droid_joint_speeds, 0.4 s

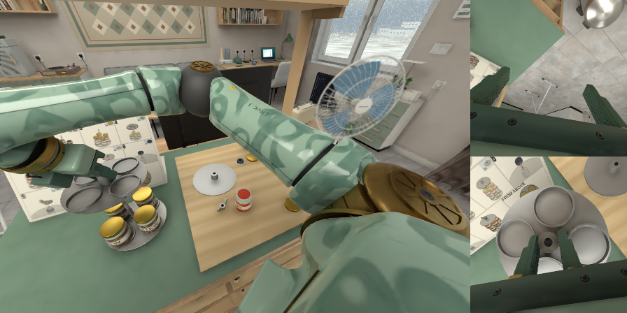R joints 116 11 -94 86 131 -137 -5, 564 -82 223, 31 -40 -86, -79 -62 0, 28. L joints 90 64 -36 127 153 -153 120, 444 315 309, 43 -1 -90, -1 100 -1, 110. Torso joints 245. Base. Head -52 39. Camera 160 -67 490, 48 -61 -63, -78 -62 0

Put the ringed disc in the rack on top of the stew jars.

[-0.04, 0.01, -0.01, 0.02, -0.05, 0.02, 0.00, 0.87, 0.00, 0.00, 0.00, 0.00, 0.00, 0.00, 0.00, 0.00, 0.000, 0.000, 0.000, 0.000, 0.00, 0.00]
